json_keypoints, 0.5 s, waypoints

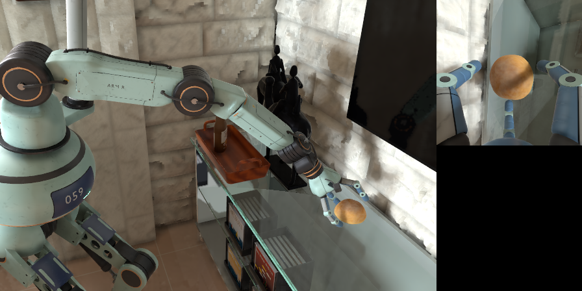R 675 410 565, 68 14 -72, -71 -16 -69, 105, tips 0 -61 146, 52 30 146, -53 29 147. Camera 705 -599 1272, -36 80 -47, 91 41 0
{"arm": {"points": [593.7, 392.8, 651.5, 719.2, 419.4, 608.3, 630.8, 399.8, 521.5], "thumb": [0.0, -61.1, 146.3], "index": [52.5, 30.3, 146.4], "middle": [-52.8, 29.5, 146.5]}}

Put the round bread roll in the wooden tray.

{"arm": {"points": [594.4, 392.9, 646.0, 714.6, 418.3, 597.6, 637.4, 401.1, 521.5], "thumb": [0.0, -57.6, 147.0], "index": [49.7, 28.9, 146.4], "middle": [-49.9, 29.2, 146.5]}}
